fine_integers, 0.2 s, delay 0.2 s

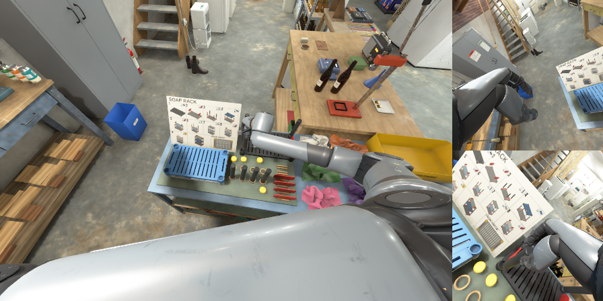R 577 -191 223, 0 1 -100, 100 4 0, 15, tips 15 29 123, 25 59 125, 6 62 124, -13 42 57. L 467 388 699, 0 0 -100, -100 0 0, 20, tips 17 -21 123, 26 -71 125, 6 -44 75, -13 -40 67. Base. Head -10 59. Camera 118 -11 857, 51 -9 -86, -17 -99 0
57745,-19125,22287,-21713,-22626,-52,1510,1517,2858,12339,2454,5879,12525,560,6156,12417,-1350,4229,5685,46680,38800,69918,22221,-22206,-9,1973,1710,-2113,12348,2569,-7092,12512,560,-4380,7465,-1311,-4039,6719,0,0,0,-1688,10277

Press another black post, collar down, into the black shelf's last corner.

58175,-18947,21013,-21762,-22644,-176,35,2146,6419,10839,2255,3785,11626,560,4653,11704,-1339,4226,5677,46604,38735,69952,22217,-22207,-1,1981,1701,-2133,12346,2580,-7111,12515,560,-4379,7453,-1290,-4020,6667,2,-1,-3,-1660,10262
